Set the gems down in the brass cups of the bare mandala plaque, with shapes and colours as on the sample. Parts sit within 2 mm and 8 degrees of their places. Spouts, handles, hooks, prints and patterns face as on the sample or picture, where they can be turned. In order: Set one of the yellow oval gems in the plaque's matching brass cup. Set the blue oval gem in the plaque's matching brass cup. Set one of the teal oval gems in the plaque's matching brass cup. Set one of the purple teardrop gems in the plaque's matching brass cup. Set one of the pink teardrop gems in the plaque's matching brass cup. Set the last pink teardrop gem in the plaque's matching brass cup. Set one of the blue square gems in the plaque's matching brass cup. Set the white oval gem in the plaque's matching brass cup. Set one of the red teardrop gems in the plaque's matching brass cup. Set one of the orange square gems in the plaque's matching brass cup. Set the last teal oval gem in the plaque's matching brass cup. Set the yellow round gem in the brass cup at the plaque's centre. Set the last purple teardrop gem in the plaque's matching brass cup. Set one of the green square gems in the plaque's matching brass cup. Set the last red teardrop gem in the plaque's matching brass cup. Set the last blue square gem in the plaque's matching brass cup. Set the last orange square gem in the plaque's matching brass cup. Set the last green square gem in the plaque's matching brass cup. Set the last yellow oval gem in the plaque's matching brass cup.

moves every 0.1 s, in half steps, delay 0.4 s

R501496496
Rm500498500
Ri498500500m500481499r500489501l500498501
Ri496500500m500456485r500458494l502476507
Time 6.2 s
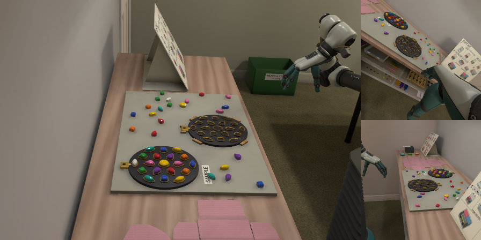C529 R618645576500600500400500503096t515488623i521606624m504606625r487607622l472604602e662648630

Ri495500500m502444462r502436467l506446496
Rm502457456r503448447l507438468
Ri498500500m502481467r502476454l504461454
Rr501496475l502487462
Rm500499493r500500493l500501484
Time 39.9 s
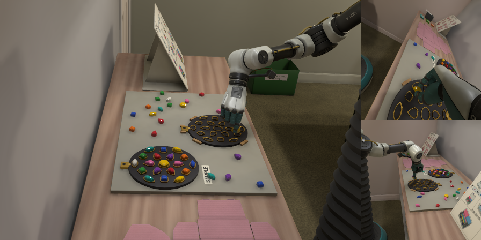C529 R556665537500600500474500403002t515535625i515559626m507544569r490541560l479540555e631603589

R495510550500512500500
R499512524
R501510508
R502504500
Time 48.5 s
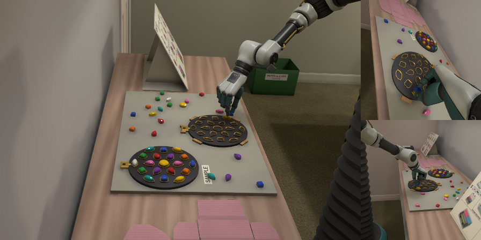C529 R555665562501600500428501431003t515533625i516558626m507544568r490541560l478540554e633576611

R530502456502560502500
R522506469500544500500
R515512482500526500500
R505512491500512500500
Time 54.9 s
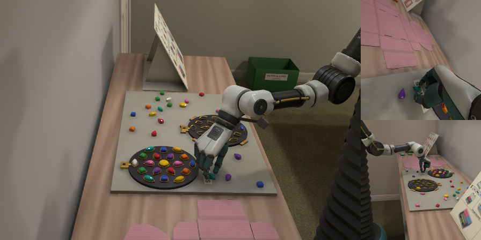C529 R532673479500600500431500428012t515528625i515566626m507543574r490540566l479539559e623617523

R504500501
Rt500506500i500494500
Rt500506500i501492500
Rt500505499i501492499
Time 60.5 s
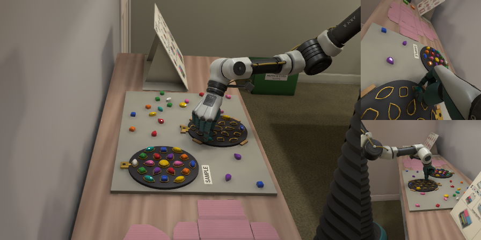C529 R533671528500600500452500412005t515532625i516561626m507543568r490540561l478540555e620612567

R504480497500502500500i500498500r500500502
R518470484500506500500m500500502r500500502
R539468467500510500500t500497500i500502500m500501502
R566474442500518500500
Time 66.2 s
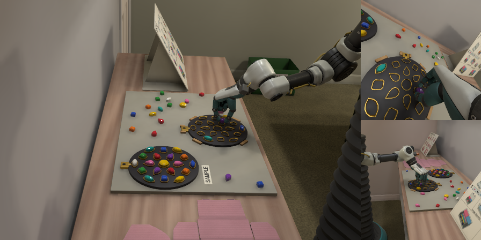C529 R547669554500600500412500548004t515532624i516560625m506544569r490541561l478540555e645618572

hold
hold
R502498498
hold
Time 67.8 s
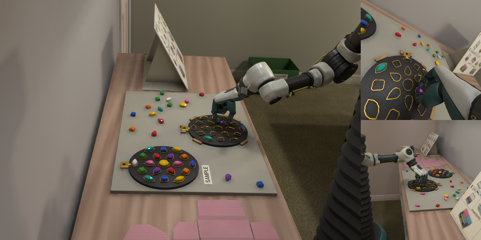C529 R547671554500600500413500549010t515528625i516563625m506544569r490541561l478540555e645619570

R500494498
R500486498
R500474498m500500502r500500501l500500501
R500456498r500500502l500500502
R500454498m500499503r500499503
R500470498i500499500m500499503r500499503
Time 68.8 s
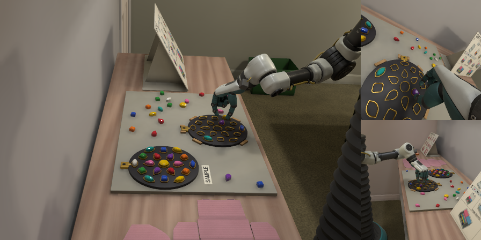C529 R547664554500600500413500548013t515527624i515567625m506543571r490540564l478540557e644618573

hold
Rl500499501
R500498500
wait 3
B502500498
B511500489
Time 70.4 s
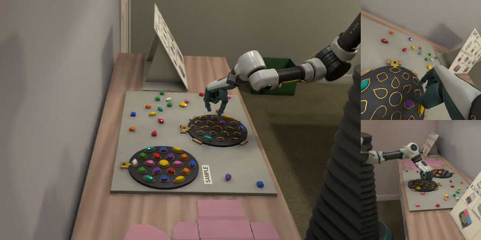C529 R539663561500600500418500557013t515527624i515567625m506543574r490540566l478539560e638618571

hold
hold
hold
hold
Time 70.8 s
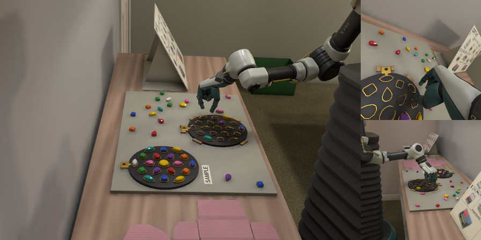C529 R535664565500600500421500562013t515527624i515567625m506543574r490540566l478539560e634617570

hold
hold
hold
hold
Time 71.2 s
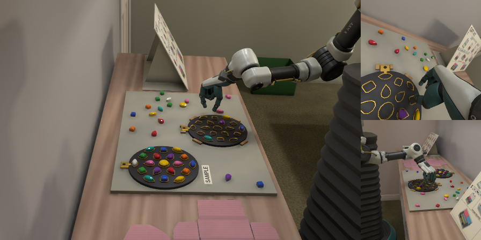C529 R536663566500600500421500562013t515527624i515567625m506543574r490540566l478539560e634618570

R497496510500492500500t501498500i500501500
R487498522500482500500
R476500545500468500500t500498500
R467502562500456500500
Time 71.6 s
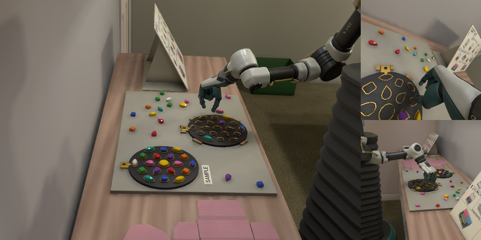C529 R536663566500600500421500562013t515527624i515567625m506543574r490540566l478539560e634618570

R461502578500442500500
R459498583500436500500
R461496580500442502500
R464496570500450502500
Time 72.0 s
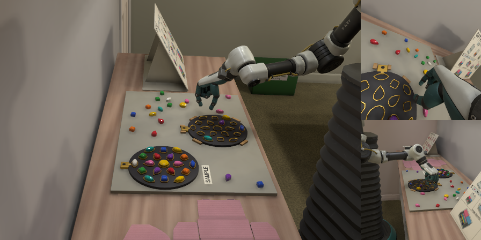C529 R533664572500600500413500549015t515525625i515568625m506543574r490540566l478539560e633613577

R470498559500458502500
R475496549500464502500
R481498538500472500500
R486496528502478500500
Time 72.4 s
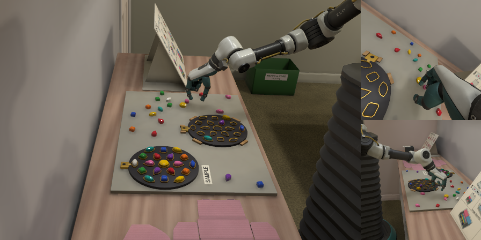C529 R525665588501600500401501511015t515525625i515568625m506543574r490540566l478539560e628598593

R492496517502484500500
R495496509500490500500
hold
R500498500500498500500
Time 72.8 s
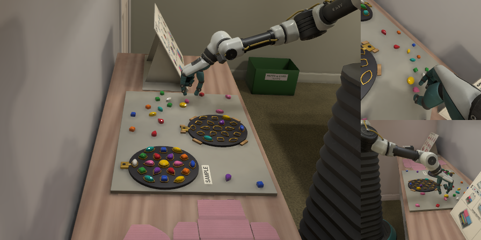C529 R520665597500600500401500488015t515525625i515568625m506543574r490540566l478539560e622592597

hold
hold
hold
hold
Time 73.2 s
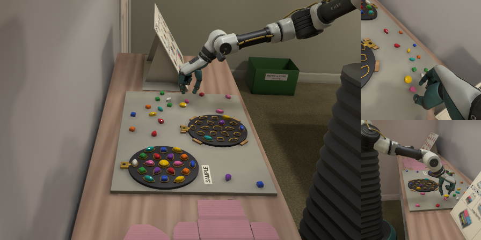C529 R519665600500600500402500482015t515525625i515568625m506543574r490540566l478539560e619591596

hold
R503494496
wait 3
R497512490
R494526483
R494536481
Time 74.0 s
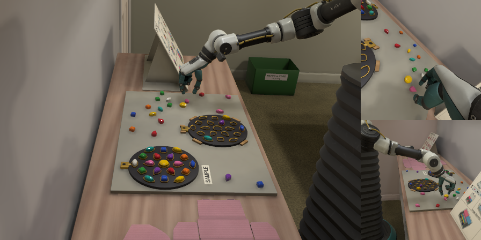C529 R519665600500600500402500482015t515525625i515568625m506543574r490540566l478539560e619591596

R497534490
R501524494
R503512496t500506500i500495500
R500502498
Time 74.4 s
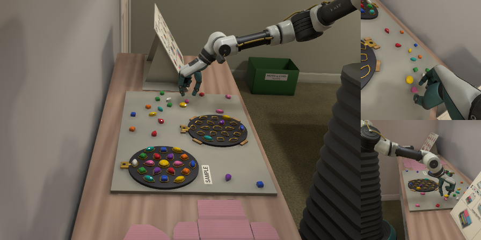C529 R518667598500600500402500482015t515525625i515568625m506543574r490540566l478539560e618594594

Rt500506500i500495500
Rt500505500i500494500
Rt500505500i500494500
Rt500505500i501493500
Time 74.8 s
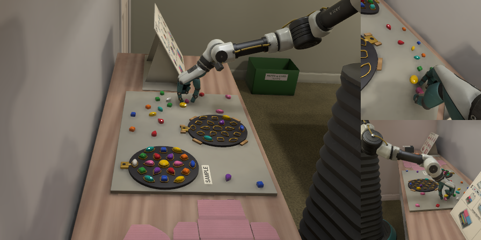C529 R518673597500600500402500482014t515526625i515567625m506543574r490540566l478539560e616598589

Rt500501500i501495499
Rt500505498i501492497m500500499r500500499l501501499
R504498499t501505498m500500497r500500497l501500498
R504490499t501508498i501492498l501500497
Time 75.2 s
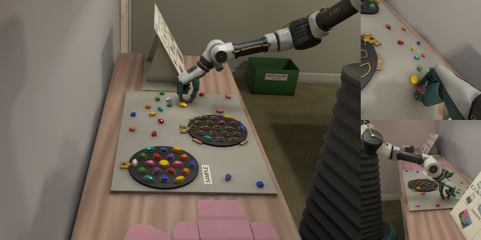C529 R517673597500600500402500482005t515533625i515563626m506543574r490540566l478539560e616598589

R504478497502502500500t501507499m500500497r500500497l500500497
R505468493502508500500i501493499m500500497r500501497
R510464483500514500500
R518470472500522500500t501507498m500500498l500501499
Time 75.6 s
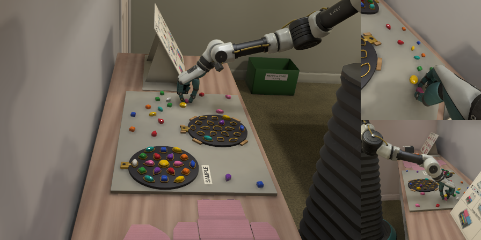C529 R518673597500600500402500482004t515533625i515561626m506544573r490540565l479539559e616598589

R525476463500532500500
R533484452500542500500
R538488445500552500500
R543494433500564500500
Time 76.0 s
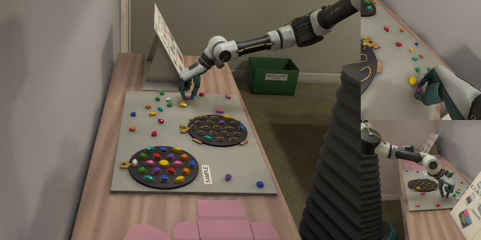C529 R519669596500600500401500487004t515533625i515560626m507544569r490541562l479539556e619596592

R551496424500574500500
R556496417500580502500
R556496413500582502500
R556496413500582500500
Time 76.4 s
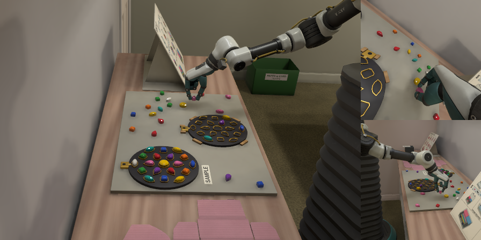C529 R525666588500600501401500513004t515533625i515560626m507544568r490541561l478540555e627598593

R558498413500582498500
R558500413500582498500
R556502415500580498500
R549504424500572498500
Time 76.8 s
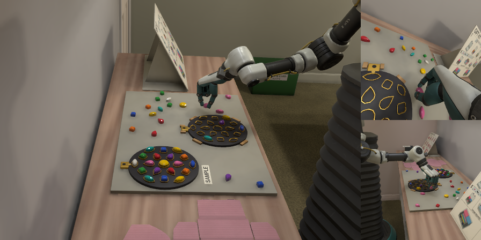C529 R535665573499600500420499561004t515533625i515560626m507544568r490541561l478540555e634614576

R539506439500558498500
R528510457500538498500
R516514474498522498500
R508512487498510498500
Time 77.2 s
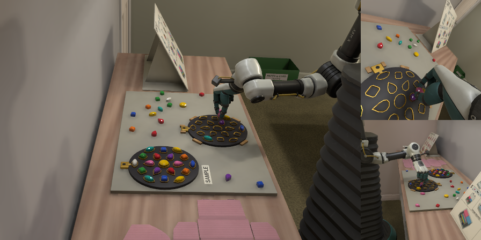C529 R546665556499600500465499594004t515533625i515560626m507544568r490541561l478540555e635625548

R503506494
hold
R500500498
hold
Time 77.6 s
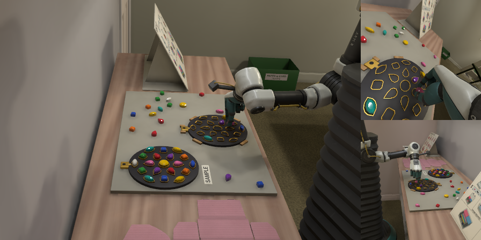C529 R552667547500600500494500600004t515533625i515560626m507544568r490541561l478540555e633626535

hold
hold
hold
hold
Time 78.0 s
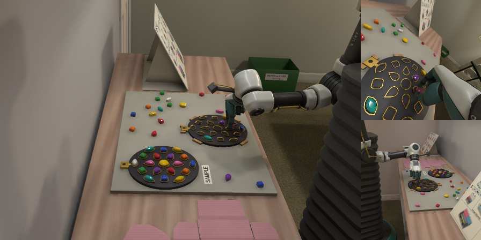C529 R553668547500600500495500600004t515533625i515560626m507544568r490541561l478540555e633626534

R500498500
hold
hold
Rt502507498i501494498
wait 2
R498500500500504500500
R496504499500508500500
R496506499
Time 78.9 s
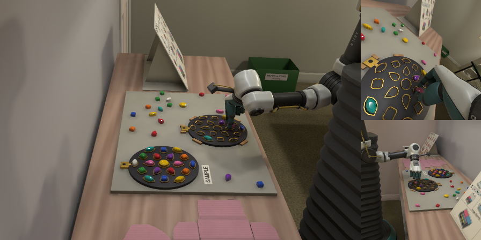C529 R552669547501600500495500600004t515533625i516560626m507544568r490541561l478540555e633626535

R498508498502504500500
R500506498
hold
R500500498
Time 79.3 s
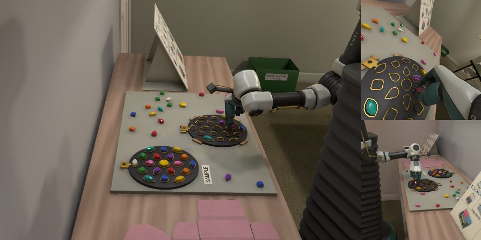C529 R552669547500600500498500600004t516533625i516561626m507544568r490541561l478540555e632626535

hold
hold
hold
hold
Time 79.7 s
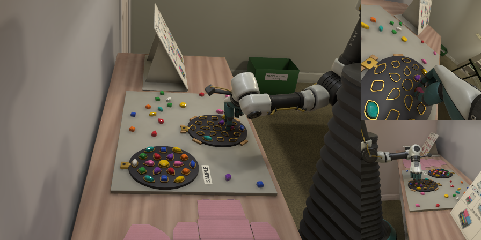C529 R552671547500600501500499600004t516533625i516560626m507544568r490541561l478540555e631626534

Rt500503499i500497499
Rt499500500i500499500
Rt500498500i500502500
Rt501496500i500504500
R502498498t500493499i499508499m500500502r500500501l500500501
Rr500500502l500500502
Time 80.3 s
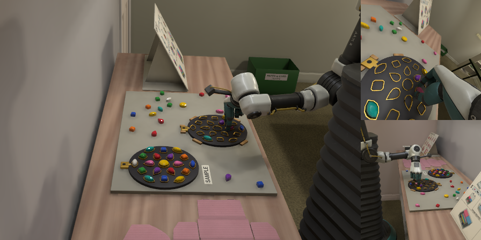C529 R552671547500600500499500600004t516533625i516561626m507544568r490541561l478540555e631626534

Rt499497500i499503500m500500502
Rm500500502r500500502l500500502
R500492498t500501500i500498500m500500502r500500502
R500482500r500500502
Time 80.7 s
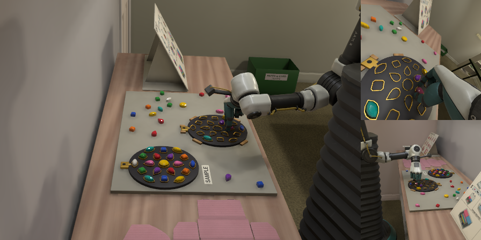C529 R552671547500600500499500600010t516529625i515564626m507544569r490541561l478540555e631626534

R502474514500504500500m500500502r500500502l501500501
R507468541500512500500m499500502
R512474578500524500500t500499500i500501500
R517484613500536500500l500499501
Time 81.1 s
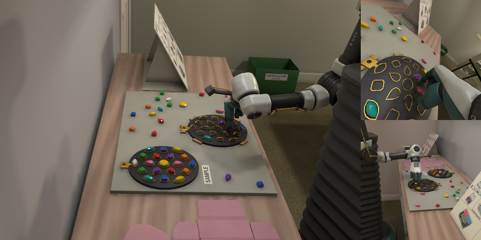C529 R552671547500600500499500600015t515526625i515568626m507543571r490541564l478540558e631626534

R520492636500542500500m500500501
R523492644500544500500
R523492646500546500500
R523494646500546500500
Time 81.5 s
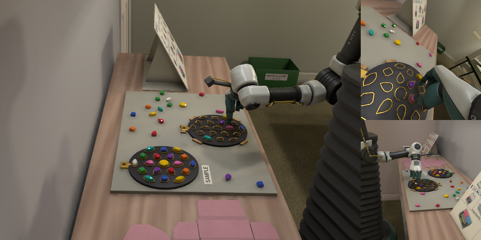C529 R553666555500600500508500600013t515527624i515567626m506543573r490541566l479540559e630625542

R521494632500542500500
R517494611500536500500
R513494582500528500500
R509496556500518498500
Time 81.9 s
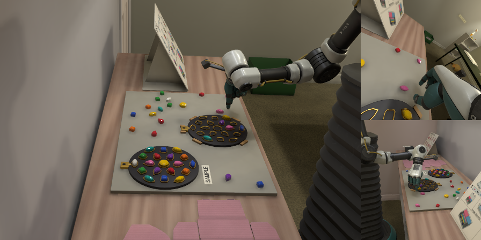C529 R557665583500600500536500593015t515526624i515568626m506543574r490541566l478539560e628616570

R504496531500510498500
R502496514
R501496504502502500500
hold
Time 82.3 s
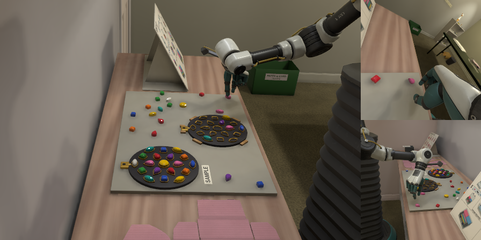C529 R560665606500600500559500581015t515526624i515568626m506543574r490541566l478539560e625602589

hold
hold
R503512504500504500500
R504528513500506500500
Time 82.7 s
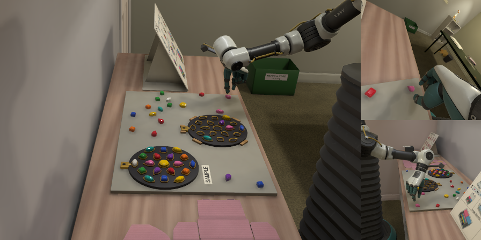C529 R561665611500600500562500578015t515526624i515568626m506543574r490541566l478539560e625600591

R503536510500506500500
R501534506500504500500
R502522500
R502512500t500504500i500494500
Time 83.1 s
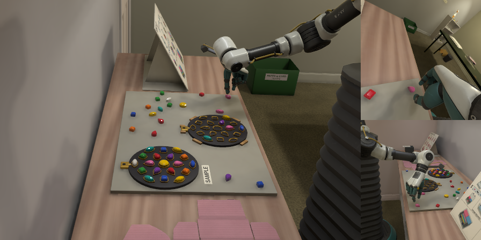C529 R561666612501600500564499577015t515526624i515568626m506543574r490541566l478539560e624600590

R500502498500500502500
R500500498t500504500i501493500
Rt500504500i501492499
Ri501492499
